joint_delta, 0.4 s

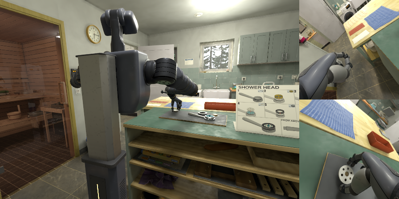R joints 69 20 -77 63 -146 76 -103, 709 -165 34, 0 0 -100, 87 -49 0, 63, tips 15 8 125, 24 86 125, 6 86 125, -10 40 66, -21 39 60. L joints 72 59 -35 111 67 -102 37, 522 318 327, 0 0 -100, -100 0 0, 0, tips 33 -78 95, 29 -110 122, 5 -40 64, -10 -38 59, -22 -37 55. Torso joints 764. Base. Camera -569 -385 345, 92 34 -16, 34 -94 -3

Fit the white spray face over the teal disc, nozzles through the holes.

R499500499500499498502495t500504500i500496500m500496500r500500500l500500500 Lt500500500i500500500m500500500r500500500l500500500 B500500500
